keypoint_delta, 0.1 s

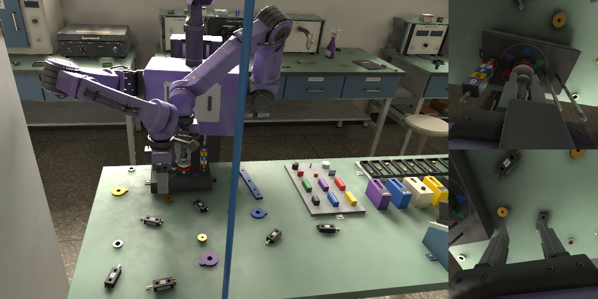R -144 586 797, 0 100 0, 13 0 -99, 52. L -102 591 959, 1 100 0, -99 1 -15, 22. Base. Camera 698, 3 51 86, 100 -5 0

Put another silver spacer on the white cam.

R500500500500500500500500500 L500511500522500503478501496 B500500500
